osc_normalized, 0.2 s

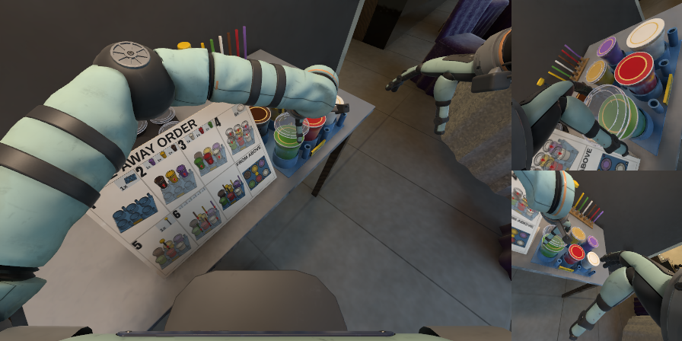R 420 -291 326, 0 0 -100, 97 25 0, 81, tips 9 -24 96, 19 102 98, 3 101 103. L 536 -98 168, -1 1 -100, -97 -25 1, 81, tips 19 18 100, 19 -92 101, 4 -102 98. Base. Head 0 52. Camera 110 -3 584, 55 0 -83, 0 -100 0

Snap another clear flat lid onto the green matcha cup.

[0.000, 0.000, 0.000, 0.000, 0.000, 0.000, -1.00, 0.000, 0.000, 0.000, 0.000, 0.000, 0.000, 0.000, 0.000, 0.000, 0.017, -0.032, -0.040, -0.001, 0.001, 0.019, -1.00, 0.000, 0.000, 0.000, 0.000, 0.000, 0.000, 0.000, 0.000, 0.000, 0.000, 0.000, 0.000, 0.000, 0.000]
